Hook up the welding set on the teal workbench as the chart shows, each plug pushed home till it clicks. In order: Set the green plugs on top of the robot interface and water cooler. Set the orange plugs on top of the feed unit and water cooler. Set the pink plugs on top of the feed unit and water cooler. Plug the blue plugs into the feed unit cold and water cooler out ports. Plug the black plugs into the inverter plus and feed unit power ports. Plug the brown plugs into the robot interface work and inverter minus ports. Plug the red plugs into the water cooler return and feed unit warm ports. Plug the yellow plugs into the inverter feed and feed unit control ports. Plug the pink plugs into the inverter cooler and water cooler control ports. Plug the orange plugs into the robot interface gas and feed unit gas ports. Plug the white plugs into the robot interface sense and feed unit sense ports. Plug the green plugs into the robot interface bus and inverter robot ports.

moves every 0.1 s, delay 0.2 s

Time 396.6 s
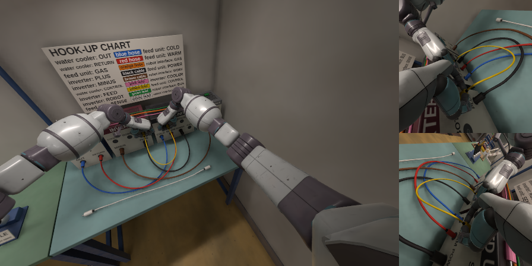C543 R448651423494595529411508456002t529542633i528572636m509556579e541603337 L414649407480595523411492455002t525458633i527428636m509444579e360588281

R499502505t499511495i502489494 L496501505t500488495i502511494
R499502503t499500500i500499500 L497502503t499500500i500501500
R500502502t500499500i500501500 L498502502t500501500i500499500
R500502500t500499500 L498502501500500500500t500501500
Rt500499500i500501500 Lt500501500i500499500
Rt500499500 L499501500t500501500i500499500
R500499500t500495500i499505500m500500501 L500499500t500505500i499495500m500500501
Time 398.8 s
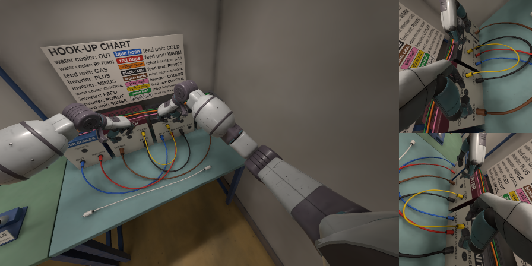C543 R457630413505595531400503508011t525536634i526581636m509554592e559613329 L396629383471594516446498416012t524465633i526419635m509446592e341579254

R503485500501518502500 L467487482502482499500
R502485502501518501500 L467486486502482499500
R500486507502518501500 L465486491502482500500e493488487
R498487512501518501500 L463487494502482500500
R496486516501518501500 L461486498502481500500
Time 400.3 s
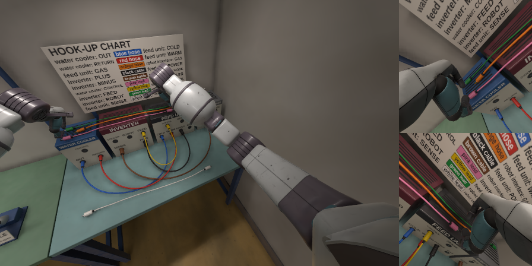C543 R455611433523595520454492588011t525536634i526581636m509554592e541602337 L336611374470595496542509410012t524465633i526419635m509446592e335570241

L499501502
L500500500
hold
hold
hold
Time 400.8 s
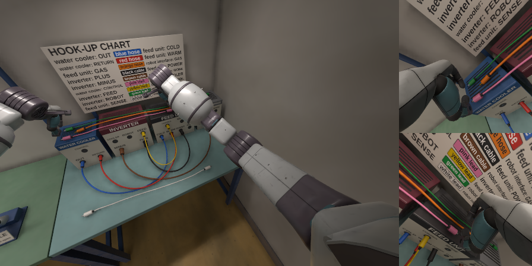C543 R454613436523595520456492589011t525536634i526581636m509554592e538601337 L332611377470595496544510411012t524465633i526419635m509446592e335571243

R497509498 L503509502499501500500
R493518496 L506518504499502500500
R493525496500501499500 L505526504499503500500
R495524499 L502525502e501505499
R498521499500500500500 L501522501
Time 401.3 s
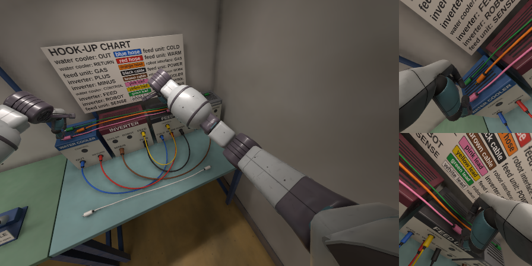C543 R452618435523595520456492589011t525536634i526581636m509554592e537603336 L333615378469595495543509410012t524465633i526419635m509446592e336572244

R500517499 L501516500500501500500
R501510500 L501510500
R500507500t499501500i500498500 L500507500t500499500i500502500
R500505501t500504500i501495500 L500505500t500496500i501505500
R499503501i501495500 L500503500
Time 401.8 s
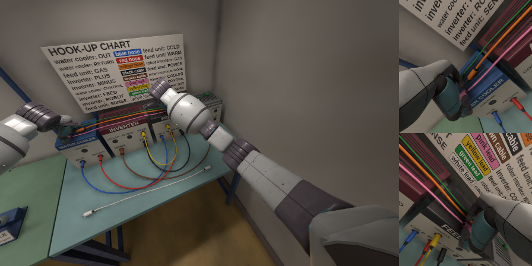C543 R451628435524595520456492590011t525536634i526581636m509554592e537607333 L334625378469595495540509409012t524465633i526419635m509446592e336575243

R499502501i501495500 Lt500497500i501505500
Rt500502500i501495500 Lt500498500i500505500
Rt499503500i500495500 Li500505500
Rt500506497i501492496m500500499 L500501500t500498498i500503498
Rt502515492i503485491m500500496 L500501500t501490494i502509494m500500497
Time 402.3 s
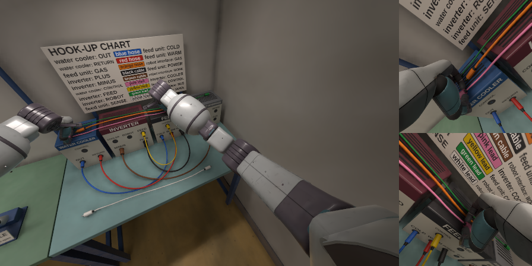C543 R451629435524595520456492590004t525539634i527574636m509554592e537607333 L334627378469595496540509409005t524461634i527425635m509446592e337576243

Rt503522488i504479487 Lt502482491i503515491m500501496
Ri504480488m500500496 Lt502481491i503517491m500500496
Rt503520490m500500496 Lt503481491i504519490m500500496
Rm500500496 Lm500500496
Rt503517492i504482490m500500496 Lt504482492m500500496
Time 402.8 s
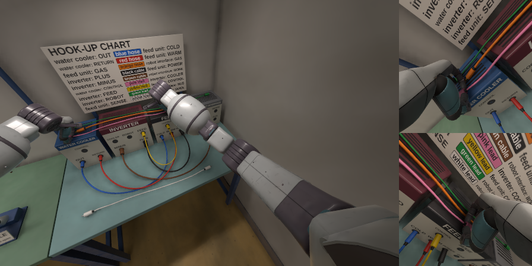C543 R451629435524595520456492590001t524542632i527572635m509554587e537607333 L334627378469595496540509409000t523458631i532428635m509446588e337576243

Rt502513495i503486493m500500496 Lm500500496
Rt502509496i502489495m500500496 L500500500
R500496500m500500496 L500497500i504520488m500500496
R500490500m500501497 L500492500
R500480498 L501484499
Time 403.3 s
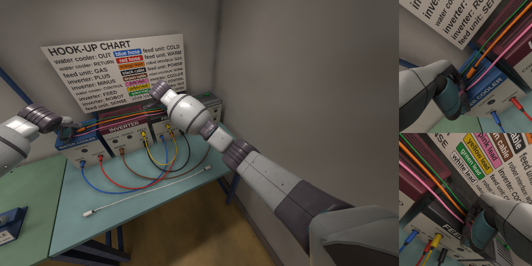C543 R451629435524595520456492590001t524541633i527572636m509555581e537607333 L334627378469595495540509409001t523458632i527427635m509446582e337576243

R501472496e502489507 L503478497m500498499
R504471485500499500500e509494505 L509476486500501500500
R510477468500498500500t501511495i502488494 L518479469500502500500
R512488453499496499500t502512495i503487493 L524487456499504500500
R509494447499493499500t502514494i503485492 L526492453498507500500
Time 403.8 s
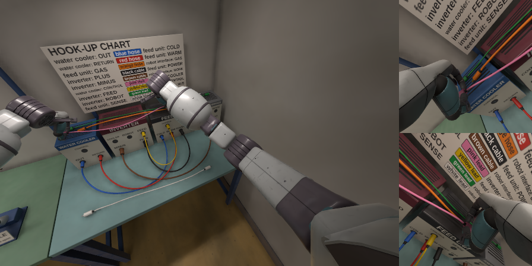C543 R452617430523595521455491589002t524541633i527572636m509556578e539604334 L337617374469595496539509409001t523458632i528428635m509444579e335572241

R500500447499489498500t502516493i503484491 L525500457497511500500e490478463
R490510449498485497500t503518491i503482489 L523509464496514500500
R480514453497482497500t503520490i504480488 L519514472496517500500t505482492
R476517457497482498500t503521489i504479487e504510492 L516516476496518500500
R473516460498481498500 L513516480496518500500
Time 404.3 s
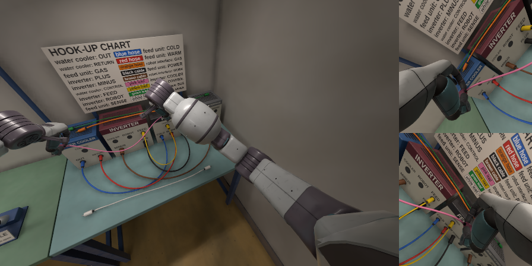C543 R452616406521594525441492580002t524541633i527572636m509556578e549614329 L348616354467594499524507403002t523458632i528428635m509444579e329563222

R471515463498481498500 L511515483496518500500
R469515468498481498500 L508515488496519500500
R467515474498481498500 L505514494496519500500
R467515480498481498500 L502514498496518500500
R468513485498481498500 L499513501497518500500
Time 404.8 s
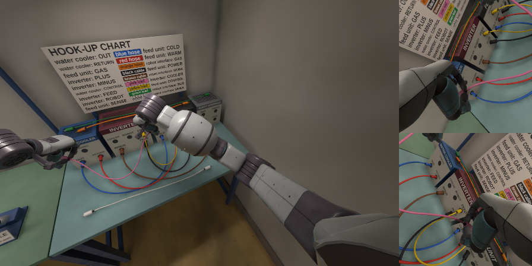C543 R436625384516594530415498552001t523542632i529572636m509556578e549618325 L356624344465594504487500401002t524458632i528428635m509444579e328556211

R468511487498481499500 L499511502497518500500
R469510488499481499500 L499509502496518500500
R470510489499481499500 L499509503496518500500
R471509490498481499500 L498509504497518501500
R471510491498481499500 L498510504497518501500
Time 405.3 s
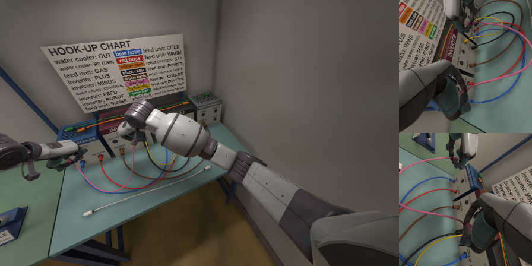C543 R419631376509594532402503519001t523542632i529572636m509556578e542616326 L356630344466593510454492411002t524458632i528428635m509444579e328556210

R470511491499480499500 L498510505496518500500
R471513492499481498500t505520490i503479487 L498512506496518500500
R471514494499481498500 L497515507497518501500
R470517498499481499500 L496522510497518501500
R469520502498481499500e470485503 L494530514496518501500e505519526
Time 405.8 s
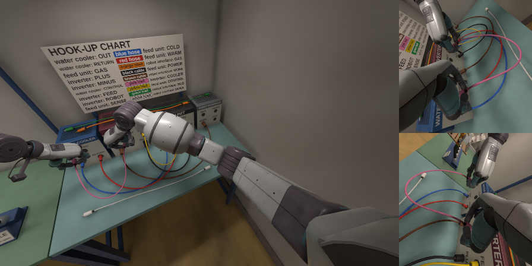C543 R403637371501595532402507484001t524542633i527572636m509556578e531611329 L355636347468594515427487433002t524458632i528428635m509444579e329559215

R471522509498484499500e471475509 L492530520497516501500
R474523517499489499500e475469512 L489521525498511501500t506482492i503520487
R481519520500494500500e479471511 L489512525499505501500
R487514518e483477507 L491505522499502501500
R492508515e488483505 L492499518
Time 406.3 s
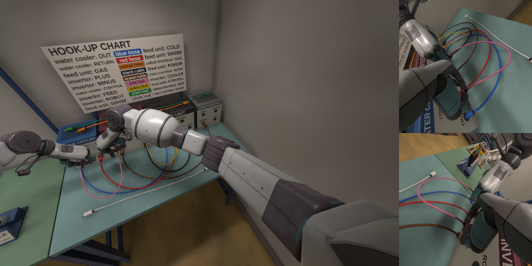C543 R389647374495595529410509458001t524541633i527572636m509556578e516600332 L351649356472594519413483454002t524458632i528428635m509444579e332569228

R495506511e491488503 L494498513
R498505507e495494502 L496500507
R498501503t503517492i503482490e498497501 L498499504
Rt503514494i503485492m500501499e499499501
Rt502510496i500489494
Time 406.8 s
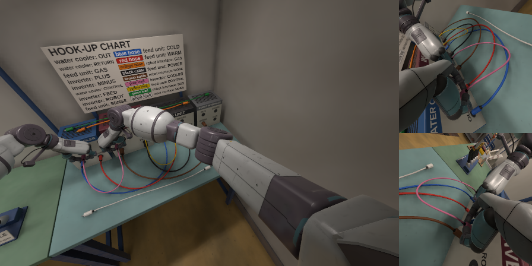C543 R384653382494595529411508456001t524542633i527572636m509556578e509592334 L347650365471594519412482456002t527459633i527428635m509444579e334573237

hold
Rt503510496i501490494
Rm500500501
hold
R500500501
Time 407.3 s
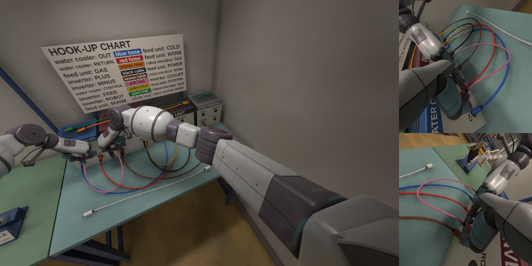C543 R384652382494595529411508456002t524541633i527572636m509556577e509591335 L347650365471594519412482456002t527459633i527428635m509444579e334573237

R497498503 L501499504
R495496505e493490502 L501497508
R495497505e494487504 L500498508
R498500505e496490503 L498500506
R498501504e496493502 L498501504t502481491
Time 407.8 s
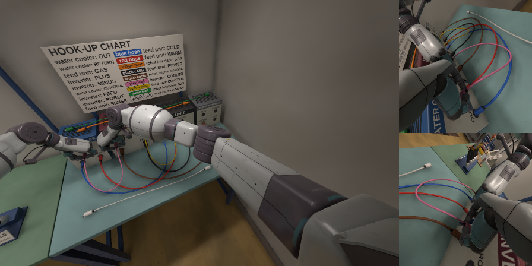C543 R382652383494595529411508456003t525541633i527572636m509556578e508589335 L347649367471594519412482456002t527459633i527428635m509444579e335574239

R498499505e496492503 L498499504
R498500504e495491502 L498500504
R498500504e495492502 L498500504
R498499503e496495501 L498499504
Rt501513495i502488494e498499500
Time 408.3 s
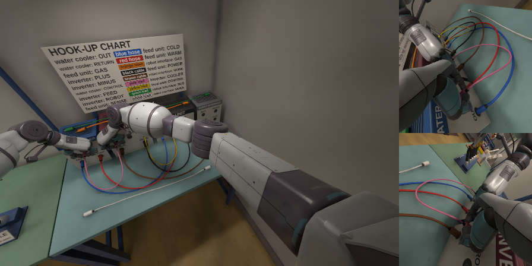C543 R381652386494595529411508456002t525541633i527572636m509556578e505585336 L346649370471594519412482456002t527459633i527429635m509444579e336575242

Rt501515493i502486492
Rt501517492i503484491
Rt502519491i504482490
Rt502521489i504481488
Rt502522489i504480487
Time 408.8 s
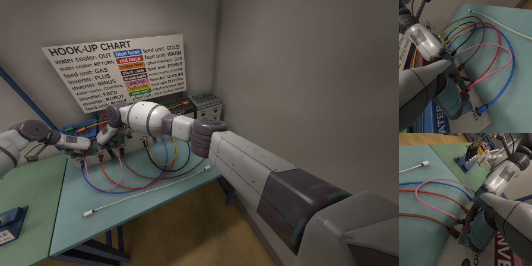C543 R381652386494595530411508456002t525541633i527572636m509556578e505583337 L346649370471594519412482456002t527459633i527428635m509444579e336575242

hold
hold
hold
hold
Lt500481491
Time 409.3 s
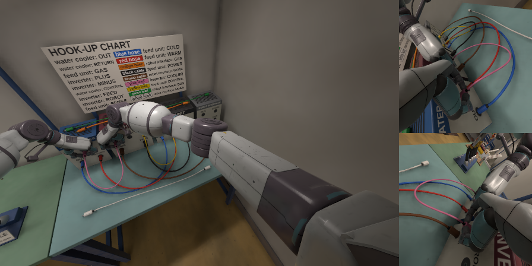C543 R381651386494595530411508456002t526542633i528572636m509556578e505583337 L346649370471594519412482456002t527459633i527429635m509444579e336575242

R498501502 L498501502
R497500504 L496501504
R496500506e492491501 L495501506
R496500507e492489502 L495501507
R496500508e492490501 L494500508
R496501509e491492499 L493501509
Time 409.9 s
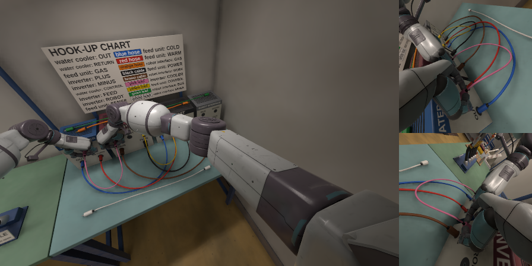C543 R380651387494595529411508456002t526541633i528572636m509556578e503582337 L345649371471594519412482456002t527459633i527428635m509444579e336575243

R496501510e491492499 L493501509
R496502510e492492499 L494502508
Re494494500 L494501508t500480490i503518489
hold
hold
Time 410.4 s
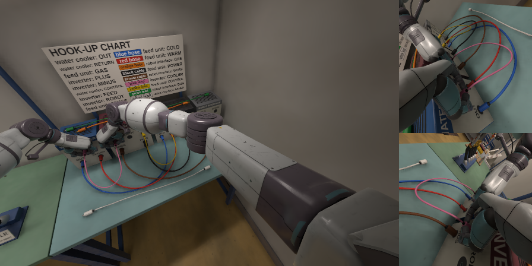C543 R379651389494595529411508456002t527541633i529572636m509556578e501578338 L344649373471594519412482457002t527459633i528428635m509444579e336575245

hold
R498502506t500517491i502483490 L497502505t499484492i501516491
R499502504t499507497i500493497 L498502503t500494497i500506497
R500502503t500499500i501500500 L498502502t500501500i499500500
R501502502 L499502501
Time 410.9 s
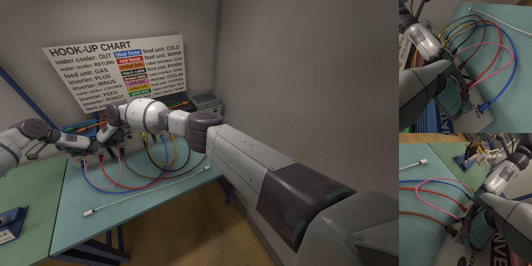C543 R379651389494595530411508456002t527541633i527572636m509556578e501577338 L344649373471594519412482456002t527459633i530428635m509444579e336575245

Rt500499500i501501500 Li500499500
Rt500499500 L500501500t500501500
R501501501t500497500i500502500 L500500500t500502500i501497500
R502498501t499493501i499508499m500500503 L500497500t499506500i500492500m500500503
R503492498t498493500i499509499m500498509 L501491497t498506500i499491500m500502508
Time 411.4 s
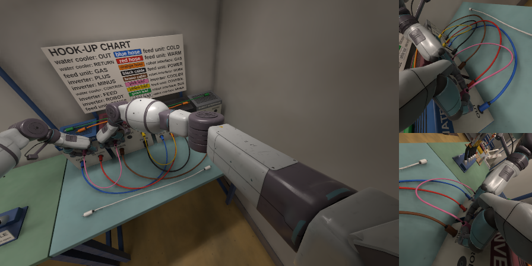C543 R380651389494595530411508456005t527539633i529574636m509557578e502577338 L345649372471594519412482456006t527461633i529426635m509444579e337575244

R504484494500501500500t498497499i498506499m500499507 L503484494501498500500t497503500i497495500m500502509
R509477491500504500500t498502499i498501500m500499510 L505478489501495500500t498499500i498500500m500501508
R516474491500508501500 L507475486501492499500m500500506
R526476497500512502500e542486519 L508477487502487499500i499501500
R534481504500515502500i500499500 L507482490503483499500
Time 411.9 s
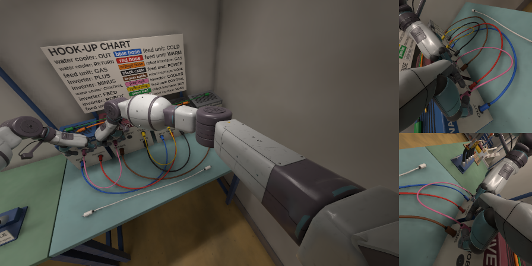C543 R383644386495595530409508460013t525534633i526582635m509554590e509575341 L346642368470594518414482452013t525466633i527419635m509446590e335572240

R538484509500517502500t500501500i500498500 L507485492504482499500t500499500i500501500
R539487511500517502500t500504499i501496499m500500498 L506486493504482499500t500496499i501504499m500500498
R540486512501517502500t499500500i500499500m500500501 L505488493503482499500t499500500i500501500m500500501
R541487512501517502500t500500501e542490507 L504488493503482499500t500498499i500502499m500500499
R541488513500517502500t500499501e540491505 L505489493504482499500t500501501i500498501m500500501
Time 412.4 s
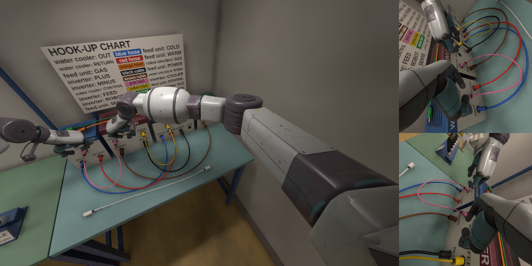C543 R402634389501595532401505489009t525537632i526579635m509555591e533569349 L349633363467593514434487426009t525463632i526421635m509446591e331566229

R542488515500517501500 L505488494504481499500
R544487517500517501500 L505488496504481499500t500501501
R545486518501517502500 L503487497504482499500
R544487519501517502500e535495498 L503488498503482499500
R542487520501517501500e530494498 L503488500503481500500
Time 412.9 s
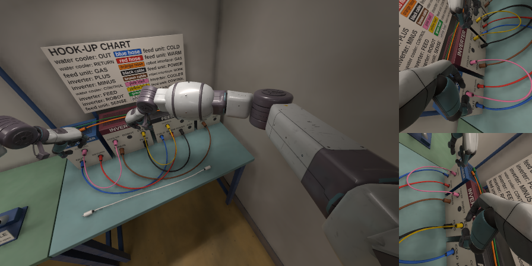C543 R426627397508595531402501521010t524536633i526580635m509554593e555565352 L352626360465593508463494407010t524464633i526420636m509446592e330563223

R538486524501517501500e525494498 L501487504503481500500e501501508
R535488528500517501500e519496498 L498488509503482499500
R532487533501517501500e514495499 L495486515503482500500
R530486537501518502500e510494500 L493487518503482500500
R530488540501518502500e506494500 L492488521503482500500
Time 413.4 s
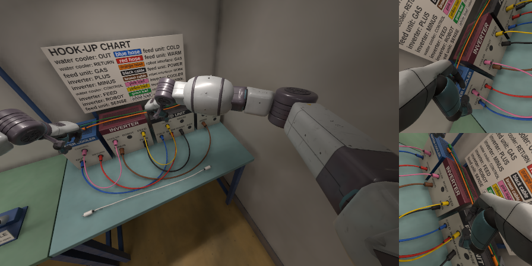C543 R447620410514595529414497551010t524536633i526580635m509554593e571563350 L352619362466594501497500400010t524464633i526420636m509446592e330563226

R529487543501517501500 L491487524503481500500
R528486545501517501500 L490487527503481500500
R526489545501517501500 L489490529503482500500
R524492546502517502500 L488492530503482500500
R522493545502516502500e488494503 L488493530503482500500
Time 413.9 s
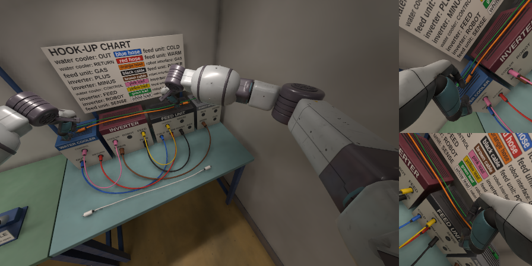C543 R464613432520595524436495576010t524536633i526580635m509554593e574560350 L347612374469595495532506405010t524464633i526420636m509446592e334569241

R519498541501513501500e487495503 L488497529503486500500
R515502535501509500500e487498503 L489500526502491501500
R509508526501504500500e489503502 L491502520
R505507518e492502500 L493502516500499501500
R502503509e496501499 L496500509
